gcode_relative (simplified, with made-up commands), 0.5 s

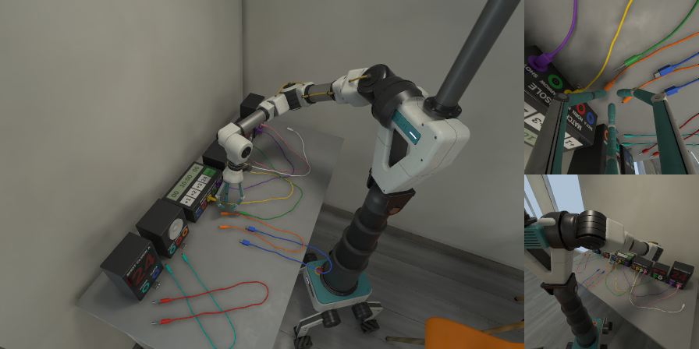R 529 -229 72, 22 12 -97, 2 99 12, 24, tips 0 -19 200, 16 9 200, -16 9 200. Base. Camera 576 498 1029, -18 -66 -73, -98 22 4

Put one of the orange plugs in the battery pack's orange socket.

G91 G1 X3.2 Y6.7 Z-0.5 A0.2 B-0.2 C0.7 S24.5
